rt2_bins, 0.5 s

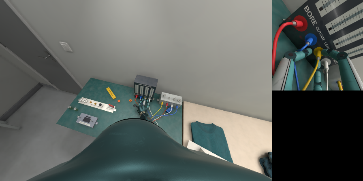R 532 -131 850, 93 -35 -8, -26 -83 50, 32, tips 0 -27 153, 18 11 151, -21 12 152. Base. Camera 100 -5 1685, 55 -4 -83, -7 -100 0

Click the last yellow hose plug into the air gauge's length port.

0 113 134 147 148 178 132 199 128 130 127 127 127 127 128 128 128 128 128 128
